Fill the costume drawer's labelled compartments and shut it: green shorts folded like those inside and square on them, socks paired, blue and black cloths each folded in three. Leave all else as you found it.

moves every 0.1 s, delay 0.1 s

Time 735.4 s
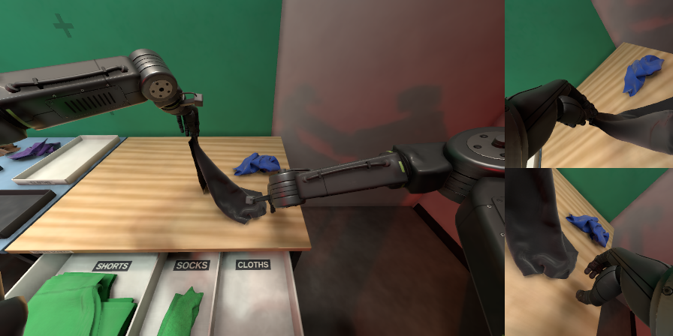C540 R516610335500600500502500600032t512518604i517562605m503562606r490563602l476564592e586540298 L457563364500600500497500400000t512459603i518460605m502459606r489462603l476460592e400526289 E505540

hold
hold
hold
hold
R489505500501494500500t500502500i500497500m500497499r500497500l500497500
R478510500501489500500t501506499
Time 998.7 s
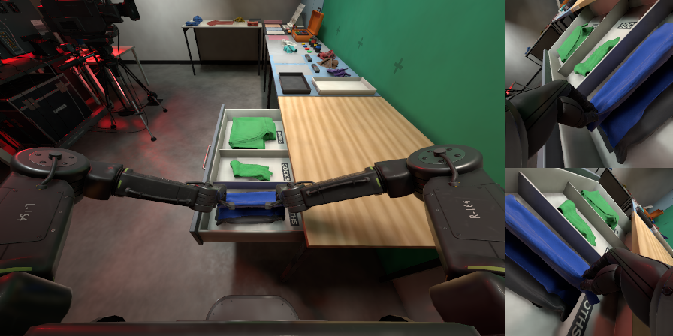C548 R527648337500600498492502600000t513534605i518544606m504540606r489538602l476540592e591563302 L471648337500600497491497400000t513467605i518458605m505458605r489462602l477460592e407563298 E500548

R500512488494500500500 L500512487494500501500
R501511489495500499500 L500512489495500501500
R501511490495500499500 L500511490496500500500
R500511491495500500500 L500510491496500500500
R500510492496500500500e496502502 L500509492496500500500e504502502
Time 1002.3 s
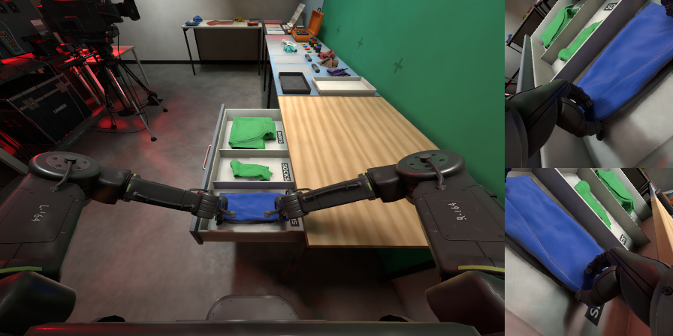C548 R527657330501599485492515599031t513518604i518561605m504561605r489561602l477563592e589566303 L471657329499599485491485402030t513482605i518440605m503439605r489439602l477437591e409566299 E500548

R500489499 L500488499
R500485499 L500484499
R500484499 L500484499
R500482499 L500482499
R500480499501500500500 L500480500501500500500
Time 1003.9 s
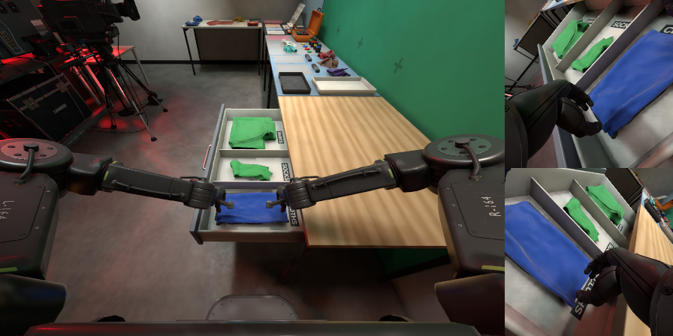C548 R527640330501599488492513599031t513518604i518561605m504561605r489561602l477563592e594556301 L471640329499599488491488401030t513482605i518440605m503439605r489439602l477437591e404556297 E500548

R500478499502500500500 L500479500e497486499
R500470499e503490498 L500472500502500500500e496482497
R500469499502500500500e506482496 L500470500502500500500e494482496
R500468499e505480496 L500469500502500500500e495481496
R501469499502500500500e506481495 L498471501502500499500
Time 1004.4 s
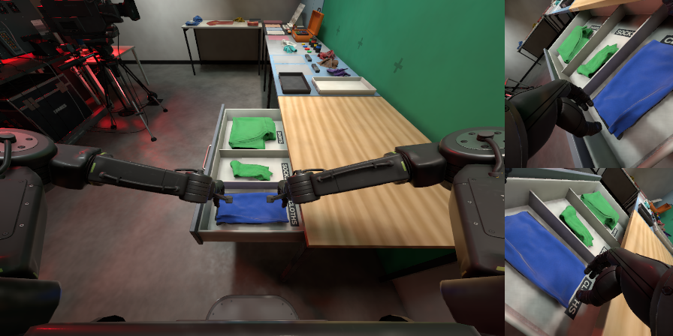C548 R527630330501600490492510599031t513518604i518561605m504561605r489561602l477563592e596551300 L471630330499600490491490401030t513482605i518440605m503439605r489439602l477437591e403551296 E500548

R505473498e508484493 L489477505502500496500
R511477498501500500500e513487489 L480484509502501492500
R515480498501500500500e514489487 L472489511502501490500
R516481499501501500500e515488486 L470491512502501489500
R516481498501501500500 L470491513502501489500
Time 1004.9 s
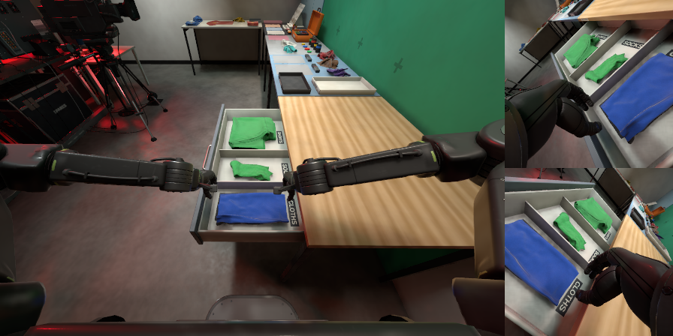C548 R530619329501600492492508599031t513518604i518561605m504561605r489561602l477563592e600544296 L465622333507600493489494401030t513482605i518440605m503439605r489439602l477437591e394546288 E500548

R516481498501501500500 L471492513502500488500
R518482498 L471499513502500486500
R521484499501501500500 L471507512503500484500
R523486499 L471512512503500482500
R523486499501501500500 L470514511503500482500e488514479
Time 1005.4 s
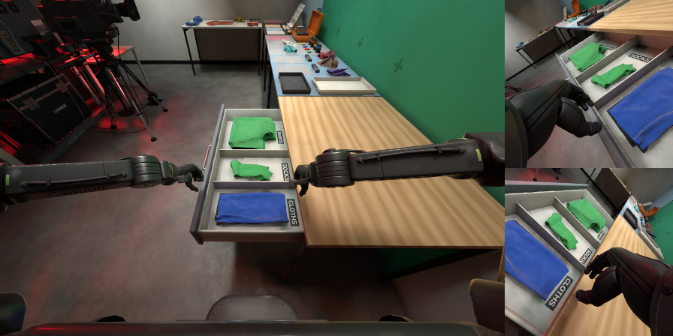C548 R539611329500600494494506600031t513518604i518561605m504561605r489561602l477563592e608540288 L451621339530595496488500401030t513482605i518440605m503439605r489439602l477437591e383549274 E500548

R522487499501501500500 L472514511502500482500e491510486
R520487499 L475513510502500483500
R520489499501501500500 L480516511503499485500
R521490499501502500500 L486520511503499487500
R523491499 L491525509502499488500e520493531
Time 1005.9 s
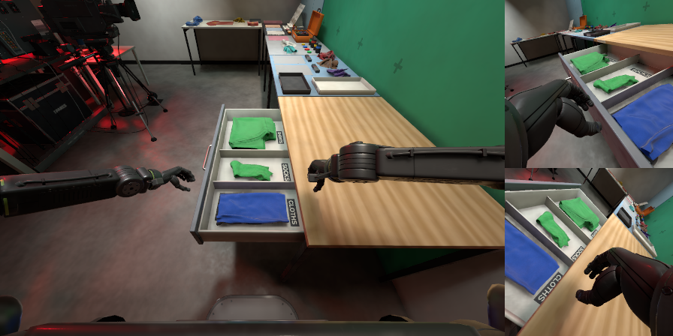C548 R549605330500600495495505600031t513518604i518561605m504561605r489561602l477563592e617539279 L441628345554584500489507401030t513482605i518440605m503439605r489439602l477437591e380551270 E500548

R523491500501502500500 L496527505499501488500e518508527
R523491499 L496530504499500488500
R522490499501502499500 L496530506500500489500e511530514
R520492499 L498526505501500491500e495554487
R515494499 L503522503e488564469
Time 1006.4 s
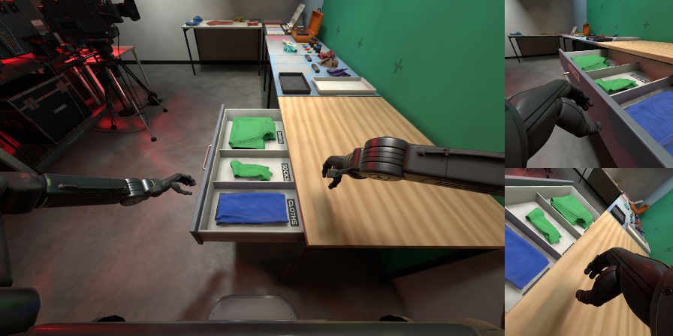C548 R559601330500600497498503600031t513518604i518561605m504561605r489561602l477563592e622541268 L439641348569573500490509401030t513482605i518440605m503439605r489439602l477437591e387554281 E500548

R511496499 L502517502e494612428
R509497498 L503514503e501581450
R510498499 L497518504e507564463
R510498500 L491523505e510548476
R508498500 L495516504e509527489
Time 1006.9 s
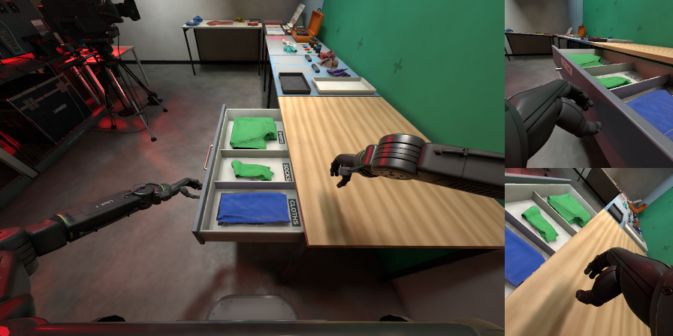C548 R564600330500600497499503600031t513518604i518561605m504561605r489561602l477563592e625543263 L444649349571570498488509401030t513482605i517440605m503439605r489439602l477437591e386583267 E500548

R504498499
R501499499
hold
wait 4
L500499500
hold
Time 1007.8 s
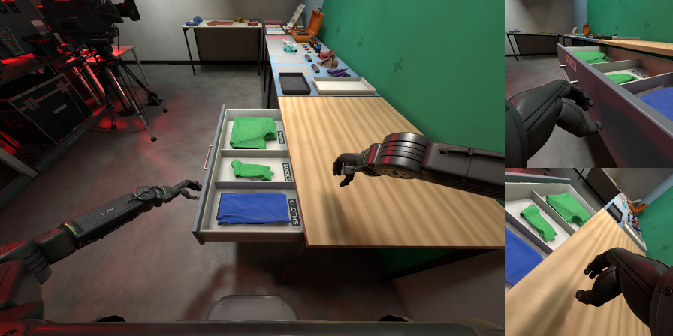C548 R566599330500600497499503600031t513518604i518561605m504561605r489561602l477563592e626543262 L443652350570571501491510401030t513482605i517440605m503439605r489439602l477437591e388590264 E500548

hold
L501499500
L505499499
L509499499
L511499499
L512499499
L513499499
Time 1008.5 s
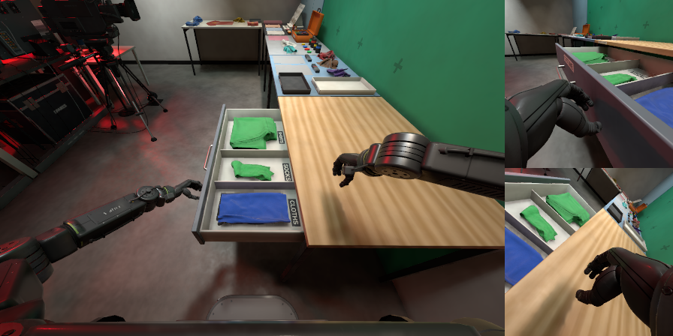C548 R566599330500600497499503600031t513518604i518561605m504561605r489561602l477563592e626543262 L446652350570571501491510401030t513482605i517440605m503439605r489439602l477437591e388589265 E500548

L516500499
L517500499i501498501
L517500498i502498501
L518500498
L520500499i502497501e504495512
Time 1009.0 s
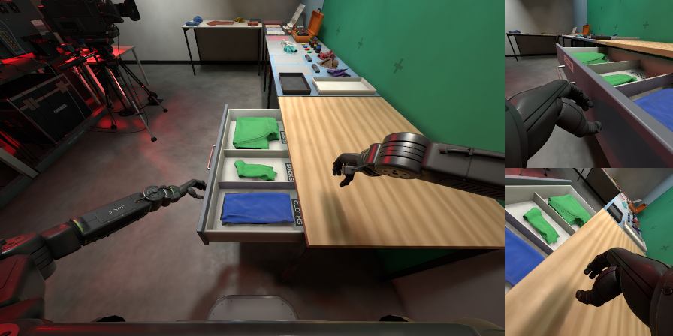C548 R566599330500600497499503600031t513518604i518561605m504561605r489561602l477563592e626543262 L451652350570571501491510401029t513482605i517441605m503439605r489439602l477437591e389589268 E500548

L522499499i502497501e505494515
L522499499e506494515
L522499499i502496501e507495514
L523499499e507496514
L526499498e509497515
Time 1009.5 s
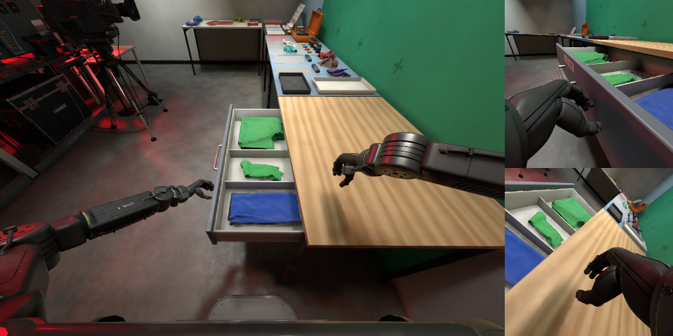C548 R566599330500600497499503600031t513518604i518561605m504561605r489561602l477563592e626543262 L458652350570571501491510401029t513482605i517441605m503439605r489439602l477437591e391586272 E500548

L528500498i502495501
L530499499
L531499499i502495501
L532499499
L532499499i502494501
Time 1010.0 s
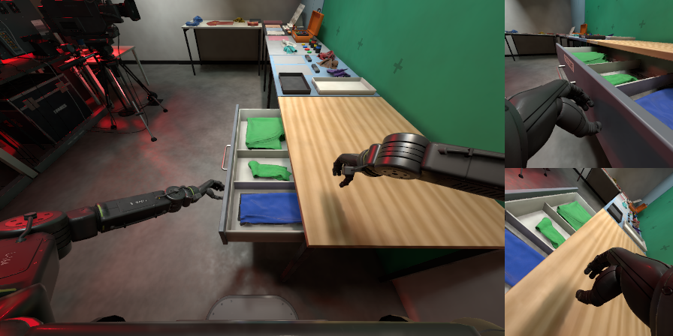C548 R566599330500600497499503600031t513518604i518561605m504561605r489561602l477563592e626543262 L469652350570571501491510401029t513482605i518441605m503439605r489439602l477437591e395585279 E500548

L532499499
L531499499
L531499499i502493500
L531499499
L531499499i501493501
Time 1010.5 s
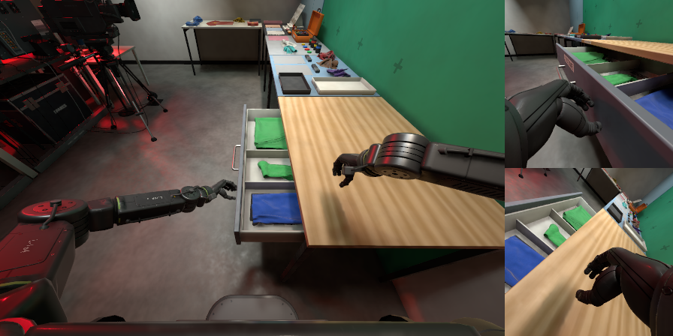C548 R566599330500600497499503600031t513518604i518561605m504561605r489561602l477563592e626543262 L482652350570571501491510401029t513482605i518440605m503439605r489439602l477437591e401585286 E500548

L531499499i501493501
L531499499
L531499500
L531499500
L531499499i502492501
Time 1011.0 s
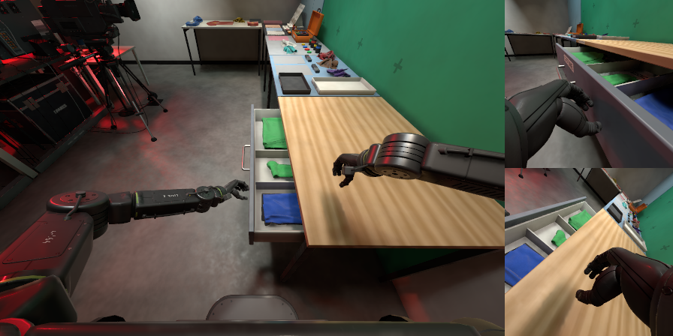C548 R566599330500600497499503600031t513518604i518561605m504561605r489561602l477563592e626543262 L493652350570571501491510401029t513482605i518440605m503439605r489439602l477437591e408586292 E500548

L531499499
L531499499i502492502
L531499500
L531499499
L531499499
